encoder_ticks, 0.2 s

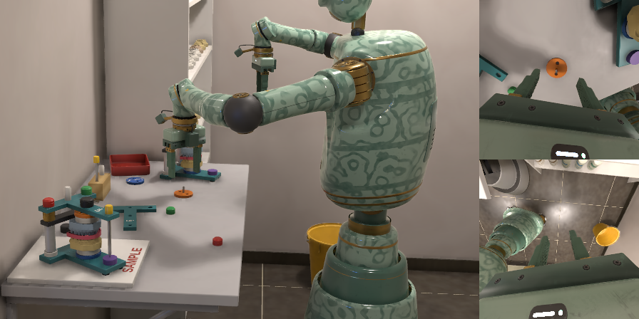R joints 97 72 -77 116 140 -126 59, 417 -354 1041, -1 1 -100, 49 -87 -1, 40. L joints 85 49 -82 99 116 -108 48, 500 256 920, 0 0 -100, -59 -81 1, 72. Torso joints 308. Base. Camera -66 2020 1486, 22 -94 -28, -97 -24 3
3153,2870,1176,3362,3645,613,2720,40,3015,2605,1110,3180,3365,820,2599,72,308,0,0,2048

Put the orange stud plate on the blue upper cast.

3153,2870,1176,3362,3645,612,2720,40,3013,2612,1105,3177,3362,823,2618,72,308,0,0,2048
